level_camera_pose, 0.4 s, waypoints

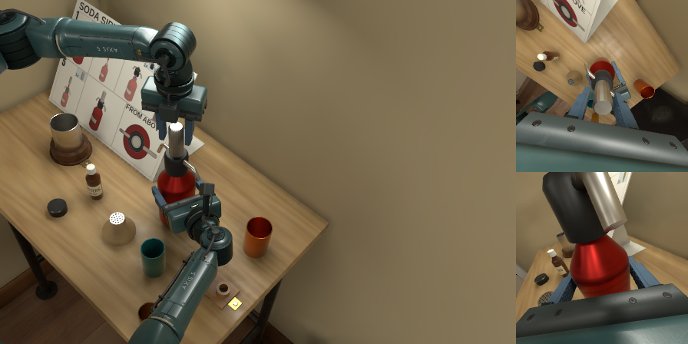R -78 844 659, -48 22 85, 87 0 49, 83. L -77 677 655, 1 100 0, 98 -1 -17, 41. Base. Camera 1792, 10 76 65, 99 -13 0
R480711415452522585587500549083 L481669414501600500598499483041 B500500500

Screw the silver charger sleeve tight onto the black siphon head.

R480711415452522585587501549072 L481669414501600500599499485019
